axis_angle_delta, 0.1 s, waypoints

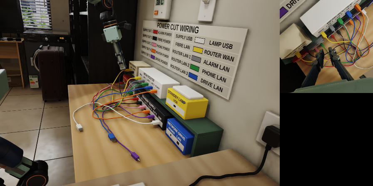R 569 226 917, 30 -12 -94, -40 -92 -1, 20. Camera 307 -653 1129, 36 86 -36, 93 -36 8

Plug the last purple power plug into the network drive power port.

position: -0.9 -5.2 0.0; rotation: -0.04 0.06 -1.00 5.1; gripper: 1.9
